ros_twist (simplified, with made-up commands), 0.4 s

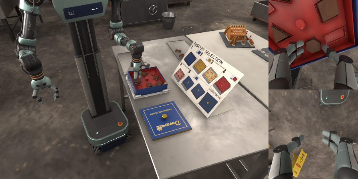R 401 -341 153, 0 0 -100, 0 100 0, 50, tips 0 -34 145, 12 33 146, -12 33 146. L 370 216 59, 0 0 -100, 76 -65 0, 52, tips 0 35 146, 12 -33 147, -12 -35 147. Base. Camera 1267 -222 822, -69 32 -65, 44 90 -4

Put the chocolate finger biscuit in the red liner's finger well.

right_twist: {linear: {x: 0.000, y: -0.001, z: 0.000}, angular: {x: 0.00, y: 0.00, z: 0.00}}
right_gripper: {position: 0.049}
right_thumb: {thumb_x: 0.000, thumb_y: 0.000, thumb_z: 0.000}
right_index: {index_x: 0.000, index_y: 0.000, index_z: 0.000}
right_middle: {middle_x: 0.000, middle_y: 0.000, middle_z: 0.000}
left_twist: {linear: {x: -0.058, y: 0.082, z: 0.099}, angular: {x: 0.00, y: 0.00, z: -0.05}}
left_gripper: {position: 0.052}
left_thumb: {thumb_x: 0.000, thumb_y: 0.000, thumb_z: 0.000}
left_index: {index_x: 0.000, index_y: 0.000, index_z: 0.000}
left_middle: {middle_x: 0.000, middle_y: 0.007, middle_z: 0.000}
cmd_vel: {linear: {x: 0.000, y: 0.000}, angular: {z: 0.000}}
